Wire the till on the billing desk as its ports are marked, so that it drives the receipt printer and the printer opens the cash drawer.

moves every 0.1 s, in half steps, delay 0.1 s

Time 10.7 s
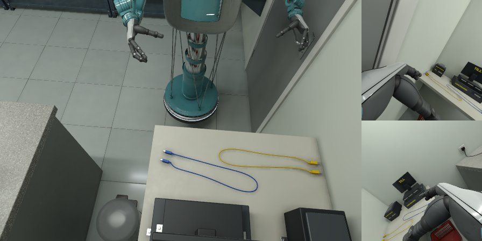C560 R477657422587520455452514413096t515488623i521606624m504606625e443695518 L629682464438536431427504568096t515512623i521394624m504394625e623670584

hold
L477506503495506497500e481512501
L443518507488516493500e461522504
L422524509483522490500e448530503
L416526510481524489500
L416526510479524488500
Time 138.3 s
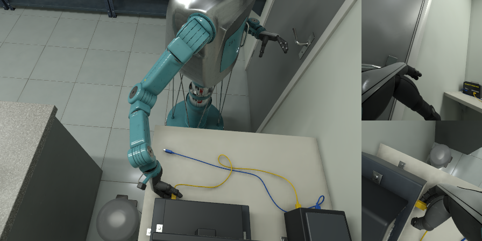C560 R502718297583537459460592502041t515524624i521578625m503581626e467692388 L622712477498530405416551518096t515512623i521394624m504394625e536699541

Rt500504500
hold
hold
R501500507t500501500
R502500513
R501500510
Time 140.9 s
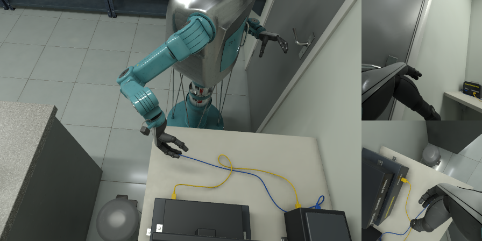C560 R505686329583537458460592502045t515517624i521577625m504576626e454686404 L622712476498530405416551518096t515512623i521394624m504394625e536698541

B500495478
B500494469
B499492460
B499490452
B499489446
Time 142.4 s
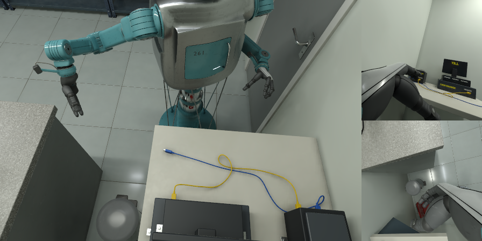C560 R401686374536537414471592527045t515517624i521577625m504576626e411686464 L586712410436530429448551568096t515512623i521394624m504394625e562699515

B499486430
B498487435
B498488441
B499489448
B500491455
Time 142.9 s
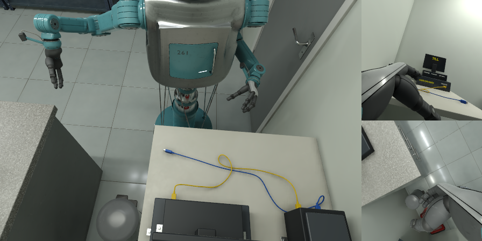C560 R375686405515537408479592533045t515517624i521577625m504576626e407686490 L564712395421530446466551579096t515512623i521394624m504394625e566699503

B500493463
B500494471
B499496480
B499498489
hold
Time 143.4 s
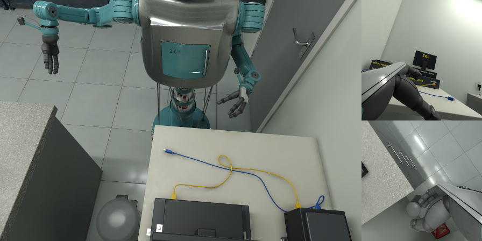C560 R367687419505537407482592535045t515517624i521577625m504576626e408686501 L554712391416530455474551582096t515512623i521394624m504394625e567698498

hold
hold
hold
hold
L471492474504502493500t500496501i500505501m500505500e544504495
L442484452507506488500t500490501i500510501m500511500e596510480
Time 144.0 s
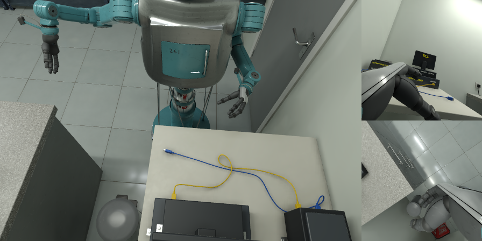C560 R367686419505537407482592535045t515517624i521577625m504576626e408686501 L553712390416531455474551582096t515512623i521394624m504394625e571699497

L434482447508508486500t500489501i500512501m500512500e613516462
L438484451508506486500t500487500i500512500m500512500e600520444
L440480452506506485500t500488500i500511500m500512500e541534436
L435478448507506483500t500488500i500511500m500512500e473550430
L430480440509506480500t500487500i500511500m500512500e441556417
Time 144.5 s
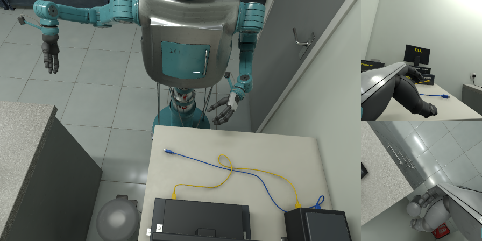C560 R367686419505537407482592536045t515517624i521577625m504576626e408686501 L536708377418545463487548587067t515494624i521413626m504412625e586707483

L426482436512508479500t500488500i500512500m500512500e443552397
L424480435513508477500t500490500i500512500m500512500e458544378
L424482435515510474500t500491500i500512500m500512500e474532362
L423484436514510471500t500491500i500506500m500505500e487516348
L429486439514510471500t500497500i500505500m500505500e493500345
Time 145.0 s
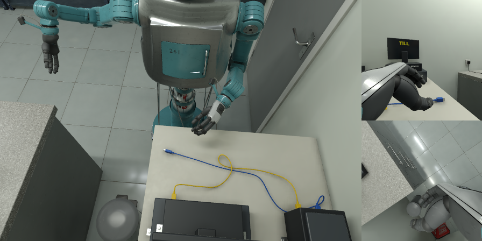C560 R367686419505537407482592536045t515517624i521577625m504576626e408686501 L516703360427564476504538592033t515479625i521431626m504430625e576717449

L436490446514512471500t500497500e495484350
L444494453517512470500t500498499i500503499e492470363
L452496459515512469500t501488498i500508498m500504499e491460378
L460500469514512471500t500498500i500501500m500501500e492454392
L468504475516512472500t500493499i500504499m500503499e496452406
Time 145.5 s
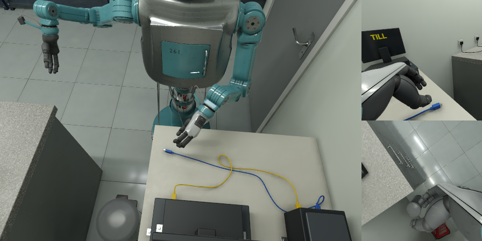C560 R367686419505537407482592536045t515517624i521577625m504576626e408686501 L501702348447584494522521595019t516470623i521438624m504435625e574709414

L479506481516512472500t499504501i500496501m500499500e498450418
L486508488512512475500e500454434
L494506494508506486500e507470458
L498502499503502495500e511484481
Lm500499500
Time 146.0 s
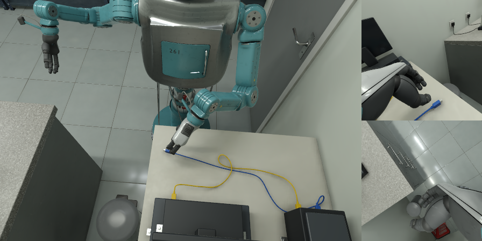C560 R367687419505537407482592536045t515517624i521577625m504576626e408686501 L498705345465593507533505594023t515472624i521434625m504434625e575699399

hold
hold
hold
L495534502500498500500e514504503
L488570505500494500500e519512515
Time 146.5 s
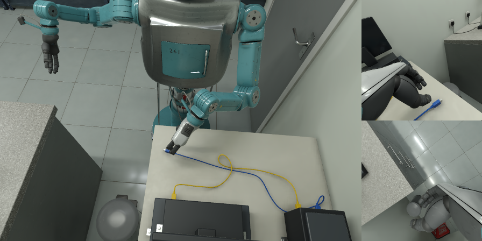C560 R367686419505537407482592536045t515517624i521577625m504576626e408686501 L497707345465593507532505594024t515473624i521434625m504434625e576699399

L485584506500492500500e508520527
L485578506500494500500e507516525
L491568504e514508512
L497552501e514504508
L500528500
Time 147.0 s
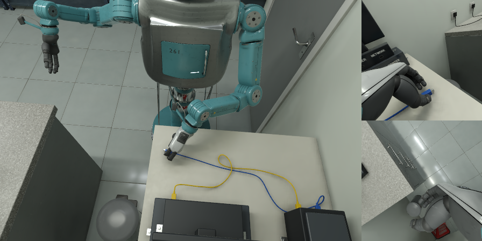C560 R367686419505537407482592536045t515517624i521577625m504576626e408686501 L494727346465593506528505596024t515473624i521434625m504434625e579702403

hold
L500502500500498500500
Lm500500501
hold
hold
Lt500495500i500505500m500504500
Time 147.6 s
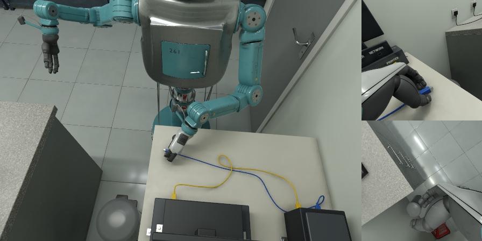C560 R367686419505537407482592536045t515517624i521577625m504576626e408686501 L494727346464593505528505596023t515473624i521434625m504434625e579703404

L500504500m500505500
Lt500495500i500505500
Lt500495500i500505500m500504500
Lt500496500i500505500m500504500
Lt500496500i500506500m500504501
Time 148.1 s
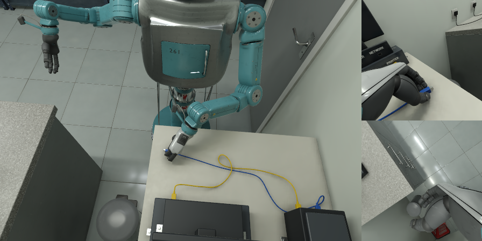C560 R367686419505537407482592536045t515517624i521577625m504576626e408686501 L494727345464593505528506596010t515466625i521442626m504440625e579703404

Lt500495500i500506500m500504501
Lt500500499i500501500m500504501
Lt500500499i500500499m500505500
Lt501493498i500506498m500501499
Lt501485496i499511496m500502498
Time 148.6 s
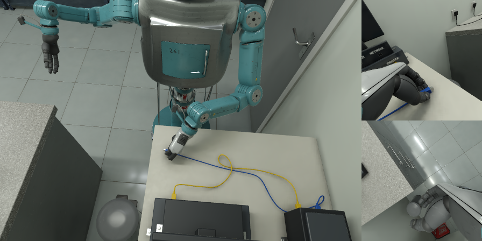C560 R367686419505537407482592536045t515517624i521577625m504576626e408686501 L494727345464593505528506596007t515466624i521444626m505444626e579703404

Lt502478493i499515495m500504498
Lt502478492m500505498
Li499515494
Lm500506497
Lt503479492
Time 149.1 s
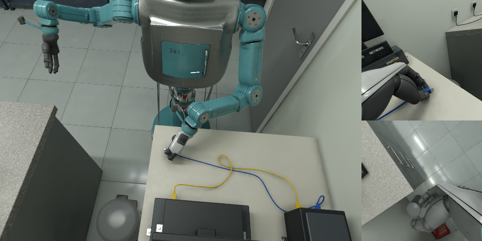C560 R367686419505537407482592536045t515517624i521577625m504576626e408686501 L494727345464593505528506596005t514464624i523446626m505443625e579703404

hold
hold
L502488501
L502470501
L498448499t503482494i497512495m500505498
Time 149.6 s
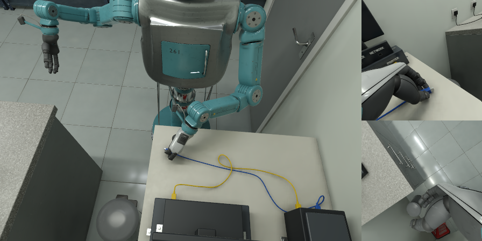C560 R367686419505537407482592536045t515517624i521577625m504576626e408686501 L495724346465593505528505596005t514464624i523446626m504443625e579702403

L498444499t503485495i497510496
L500460500
hold
Lm500504499
hold
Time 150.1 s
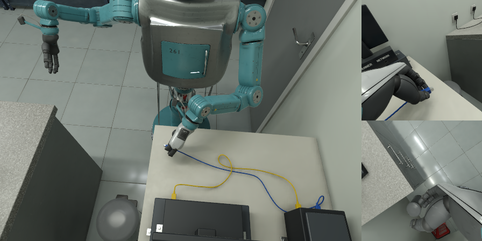C560 R367686419505537407482592536045t515517624i521577625m504576626e408686501 L495716346465593505528505596005t514464625i521445626m504443625e578700400

Lt502489497i500495500m500495499
Lt504481493m501495500
Li499495500m501495499
Li499496500m501495499
Lt502487494i499502499m501495499
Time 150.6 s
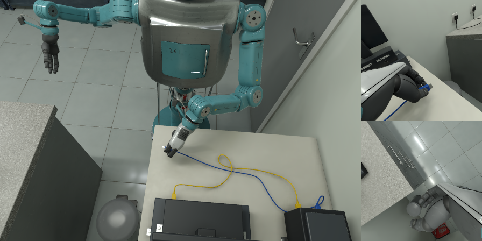C560 R367686419505537407482592536045t515517624i521577625m504576626e408686501 L494716346465593505528505596006t517455622i521434627m505434625e578700400

Lt502487494i500508498m500495499
Li500510498m499496499
hold
hold
Lt503488494m499505501
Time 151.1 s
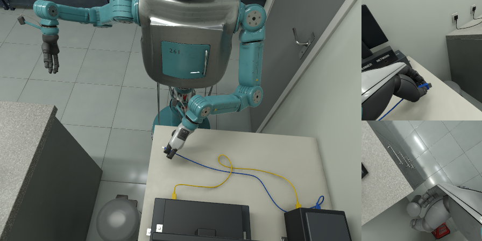C560 R367686419505537407482592536045t515517624i521577625m504576626e408686501 L494716346465593505528505596006t516451620i521432627m504428624e578700400

Lt503487493
Lt503486493
Lt503486492m500506500
L501498498502498501500t503485492m501508499
L513482493508490507500m502510498
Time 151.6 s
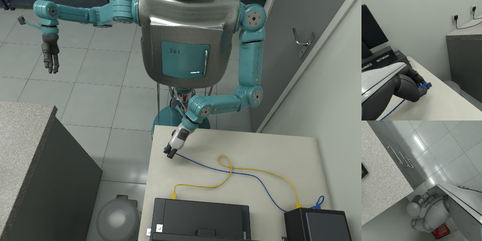C560 R367686419505537407482592536045t515517624i521577625m504576626e408686501 L495716346464593506527505596004t517451620i521432627m504431626e578700400

L526464487515478511500m502511496
L535458483521472512500m501510495
L533456482521472512500m500507495
L532458484520472513500m499505496
L534458485520472513500
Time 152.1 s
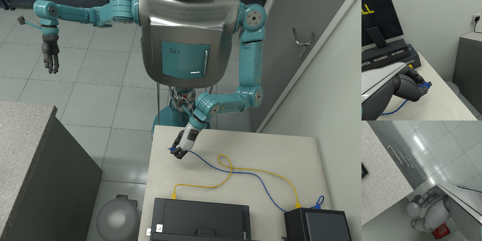C560 R367686419505537407482592536045t515517624i521577625m504576626e408686501 L502705342452587511504490599003t519451620i521432627m505434624e578699399

L535460483521472512500e504486484
L533460482521472512500e513478477
L533462482519472511500e517476478
L534462485518472513500e511480481
L534464485520472513500
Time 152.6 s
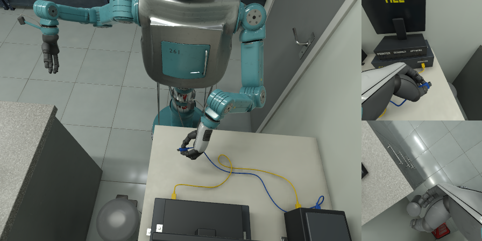C560 R367686419505537407482592535045t515517624i521577625m504576626e408686501 L511695337439578512481471594003t519451620i521431627m504434624e580694394

L532468484521474512500
L530472483521474512500
L532476484518472513500
L533480482518472513500e509486491
L533484482521472512500e521480487
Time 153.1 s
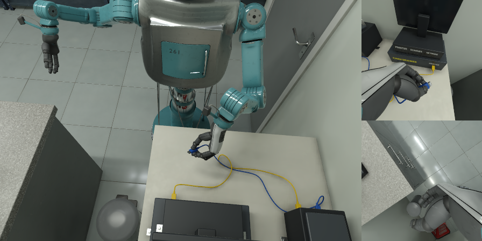C560 R367686419505537407482592536045t515517624i521577625m504576626e408686501 L519687333427568508463451579003t519451620i521431627m504434624e580691391

L534490480521472512500e527478488
L532496479521472512500e527482492
L531498481518472513500e528484495
L531502481518472513500e530486496
L532506479520472513500e529486498
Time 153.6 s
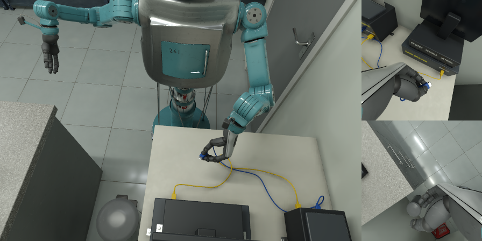C560 R367686419505537407482592535045t515517624i521577625m504576626e408686501 L528685327419558499452433557003t519451620i521431627m504434624e588686389

L532510479520472513500e526488499
L531512478521472512500e515494502
L531516478521472512500
L531518478520472513500
L531520478518472513500
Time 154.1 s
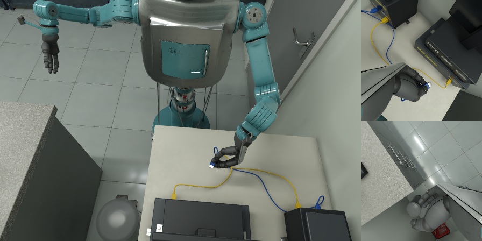C560 R367686419505537407482592536045t515517624i521577625m504576626e408686501 L536689321413549488450419529003t519451620i521431627m504434624e591685389

L531520478519472511500
L530520480521472512500
L530522480520472513500
L531522478518472513500
L531522478519472511500
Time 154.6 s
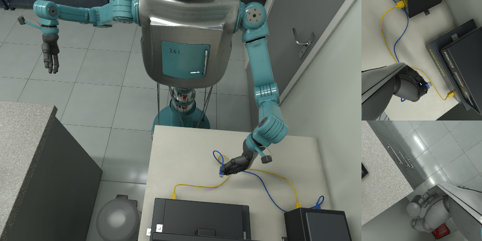C560 R367686419505537407482592536045t515517624i521577625m504576626e408686501 L545694314413541472457410499003t519451620i521431627m504434624e591686390

L528518479519474511500
L517512486512482507500
hold
hold
hold
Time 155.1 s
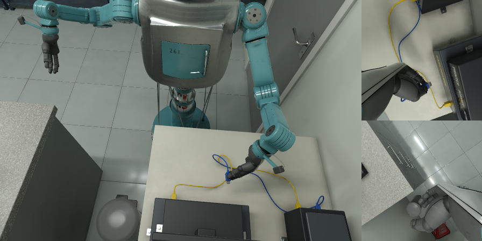C560 R367686419505537407482592536045t515517624i521577625m504576626e408686501 L548696311415540466462408488003t519451620i521431627m504434624e590685389

Lt501482490i500508498m500495500
Lt501481489m500493500
Li500509497m500493499
Lt502485491i500512497m500498498
Lt503487492m500505498
Li499514497
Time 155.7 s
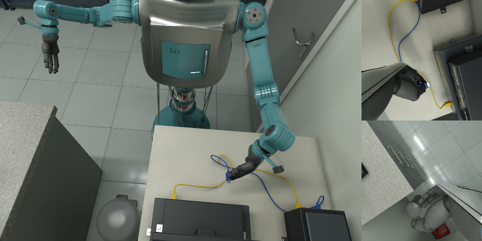C560 R367686419505537407482592536045t515517624i521577625m504576626e408686501 L548696312415540466462408488004t517446618i522428627m504425623e590685389

hold
hold
hold
L496510470504500497500
L491518442506502494500
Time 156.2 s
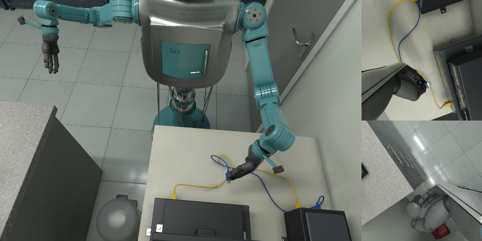C560 R367686419505537407482592535045t515517624i521577625m504576626e408686501 L548697311415540466462408488004t518446618i522428627m504426623e589684388

L489516434
L492512441503500495500
L497506452
L498500462
L498500478
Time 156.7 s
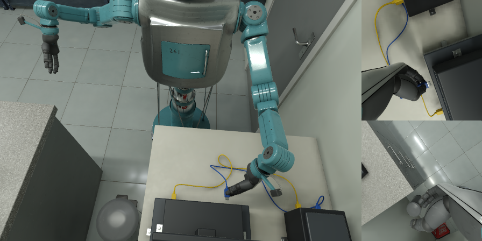C560 R367686419505537407482592536045t515517624i521577625m504576626e408686501 L546700296416544468458410485004t518446618i522428627m504426623e581669378

hold
L501500498
hold
hold
L499500497500502504500
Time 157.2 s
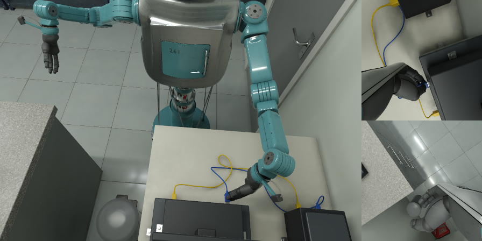C560 R367686419505537407482592536045t515517624i521577625m504576626e408686501 L546700294416544468458410485004t518446618i522428627m504426623e580668378

L498500495500504509500
L499500493501504507500
L499502493
L499500493
L499500493
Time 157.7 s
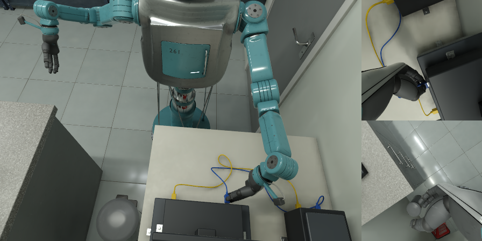C560 R367686419505537407482592535045t515517624i521577625m504576626e408686501 L546700293414541470462409485004t517446618i522428627m504426623e579664376

L498500492
L498498492
hold
hold
L493500492500486500500
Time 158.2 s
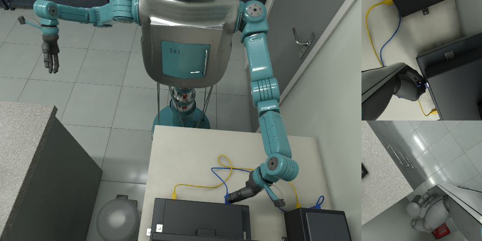C560 R367686419505537407482592535045t515517624i521577625m504576626e408686501 L546700292414541470462409485004t516446618i521428627m504426623e579662376

L491498491498476499500
L495498493497490501500
L499498493499510502500
L501500489499520502500
L501500489497518501500
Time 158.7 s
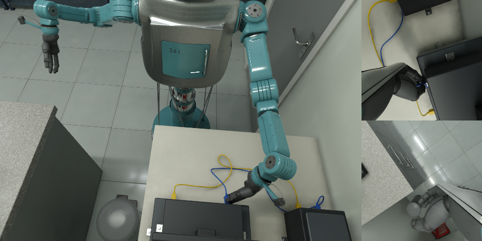C560 R367686419505537407482592535045t515517624i521577625m504576626e408686501 L546700291414541469462409484003t516446617i521429627m504426623e578661375

L498498492497504501500
L494498494498488499500
L493498496498480499500
L493498496497480501500
L496498495497496501500
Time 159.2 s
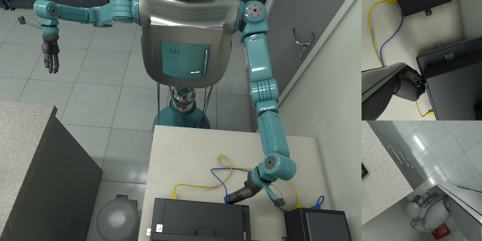C560 R367686419505537407482592535045t515517624i521577625m504576626e408686501 L546700291417542462463409481003t516445617i521428627m504426623e579666377

L499500493499512502500
L501498489499520502500
L501498489497518501500
L498498492498504499500
L494498494498488499500
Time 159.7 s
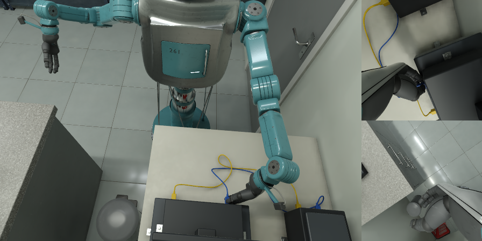C560 R367686419505537407482592535045t515517624i521577625m504576626e408686501 L546700290414541471461409485003t516445617i521428627m504426623e576656374

L493500496497480501500
L492498498497480501500
L496498495497496501500
L498498492499512502500
L500498491499516502500
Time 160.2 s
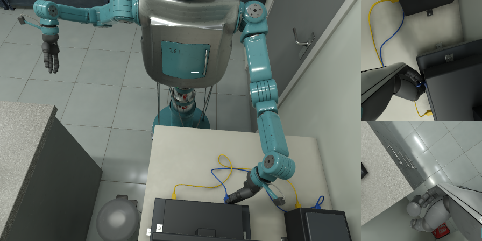C560 R367686419505537407482592535045t515517624i521577625m504576626e408686501 L546700290416541465463409482003t516445617i521428627m504426623e578662375

L500498491497514501500
L499498490497512501500e475420484
L498498495498508499500e467404486
L497498496498500499500e474434490
L497498494498496499500
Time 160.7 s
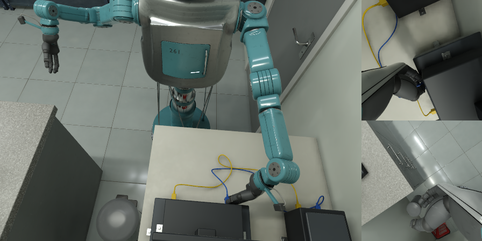C560 R367686419505537407482592535045t515517624i521577625m504576626e408686501 L546700290413541472462409485003t516445617i521428627m504426623e572645372

L497498494498496499500
hold
hold
L497498489497500501500
L498498487
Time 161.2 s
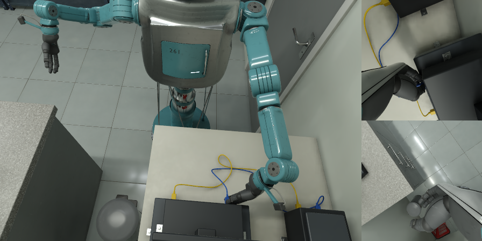C560 R367686419505537407482592535045t515517624i521577625m504576626e408686501 L546700290414541471461409484003t515445617i521428627m504426623e572645372

hold
hold
hold
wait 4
L498500495e523556508
L499500506e541600521
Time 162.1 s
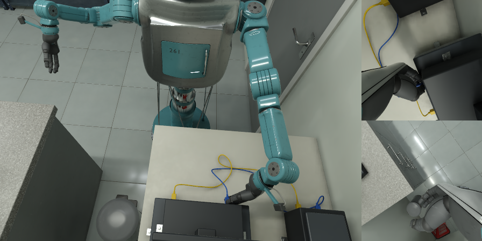C560 R367686420505537407482592535045t515517624i521577625m504576626e408686501 L546700290414541471462409484003t515445617i521428627m504426623e575652373

L500500512
hold
hold
hold
L501500503500500500500t499508504i500497500m500494500
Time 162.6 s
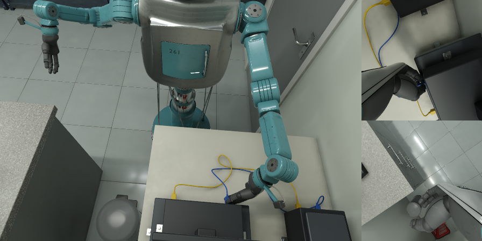C560 R367686419505537407482592536045t515517624i521577625m504576626e408686501 L546700291414541470462409486003t518445617i522428627m504426623e579662375

Lt498527507i500494500m500486499
Lt500529507i500492500
Lt500527504i500495500m500492499
L500502500t499511501i500499499m500502501
Lt498500500i499502499m500505502
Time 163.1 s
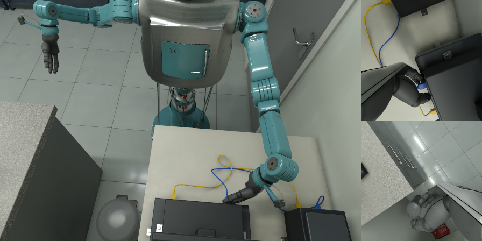C560 R367686419505537407482592536045t515517624i521577625m504576626e408686501 L546700291414541470462409486042t517475625i522423627m504413622e579662375

Lt498494500i499503499
Li499503499m500503500
Li500501500m500502500
Li500499500
Li500497501m500501501
